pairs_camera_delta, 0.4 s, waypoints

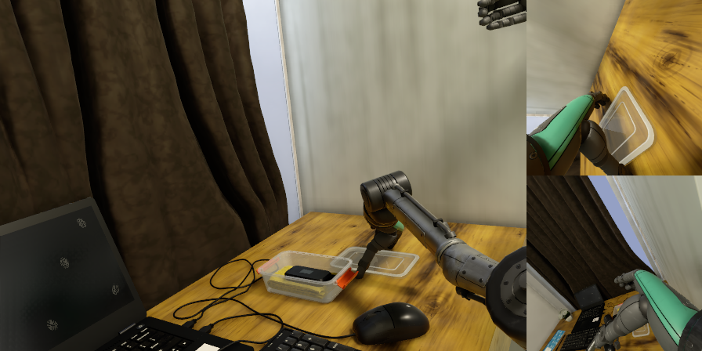R 426 -287 717, -71 51 -48, -63 -19 75, 96, tips 15 -12 123, 21 106 124, 4 106 125, -13 107 122, -28 104 102. L 221 169 858, -24 85 47, -58 26 -77, 96, tips 13 26 114, 20 -121 115, 4 -121 116, -13 -121 113, -28 -117 92. Camera 368, -13 -97 -20

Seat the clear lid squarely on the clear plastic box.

R: position x=-1 y=+0 z=+1 rotation rx=+0.0 ry=+0.0 rz=-0.1 | L: position x=-1 y=+1 z=-1 rotation rx=+0.0 ry=+0.3 rz=-0.4 thumb thumb_x=+3 thumb_y=-11 thumb_z=+7 index index_x=+2 index_y=+11 index_z=+7 middle middle_x=+0 middle_y=+11 middle_z=+7 ring ring_x=+0 ring_y=+11 ring_z=+7 little little_x=+0 little_y=+9 little_z=+7
